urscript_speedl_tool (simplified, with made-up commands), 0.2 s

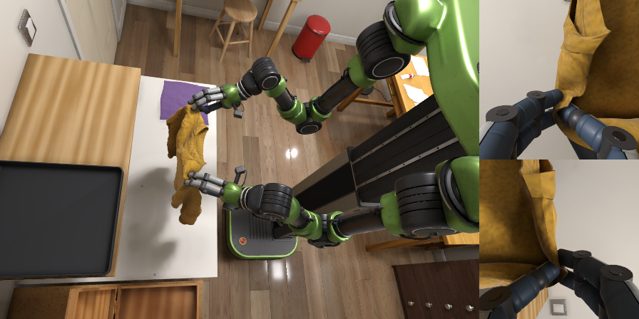R 47 724 492, -92 13 -37, -13 -99 0, 0, tips 0 -7 145, 12 4 147, -12 4 147. L 55 727 253, -94 13 31, 14 99 1, 0, tips 0 5 146, 12 -4 147, -12 -6 147. Base. Camera 2041, 23 89 40, 97 -25 0

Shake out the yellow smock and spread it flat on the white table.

right: speedl(in_tool([-0.007, -0.001, -0.001, 0.00, 0.00, 0.00]), a=5)
right: rq_move(254)
right: set_thumb([0.000, 0.000, 0.000])
right: set_index([0.000, 0.000, 0.000])
right: set_middle([0.000, 0.000, 0.000])
left: speedl(in_tool([0.006, 0.000, 0.004, 0.00, 0.00, 0.00]), a=5)
left: rq_move(255)
left: set_thumb([0.000, 0.000, 0.000])
left: set_index([0.000, 0.000, 0.000])
left: set_middle([0.000, 0.000, 0.000])
set_base([0.000, 0.000, 0.00])
